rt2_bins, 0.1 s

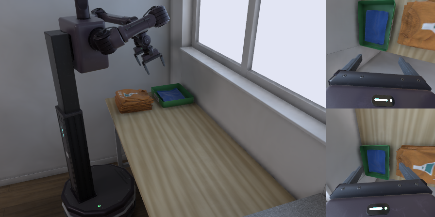R 476 -70 286, 35 -9 -93, -90 24 -36, 108. L 525 118 287, 34 -9 -93, -90 23 -36, 108. Base. Camera -509 -1551 892, 51 73 -45, 82 -58 -1

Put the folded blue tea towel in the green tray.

0 122 129 131 128 126 128 5 123 130 130 128 127 128 5 128 128 128
